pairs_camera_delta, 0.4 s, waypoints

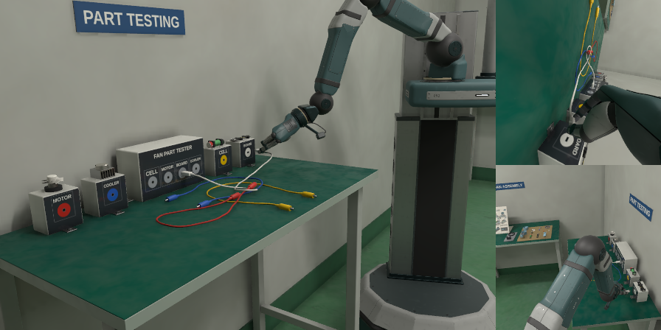R 49 -51 1422, -67 52 53, -48 25 -84, 2, tips 15 35 125, 17 59 126, 7 45 62. Base. Camera 1148, -3 -97 -24

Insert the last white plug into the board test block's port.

position x=-6 y=+7 z=+4 rotation rx=+0.2 ry=+0.1 rz=+0.0 grip=-1 thumb thumb_x=+2 thumb_y=+13 thumb_z=-4 index index_x=+2 index_y=-13 index_z=-4 middle middle_x=+0 middle_y=+0 middle_z=+1 | base forward=+0 left=+0 turn_left=+0.0
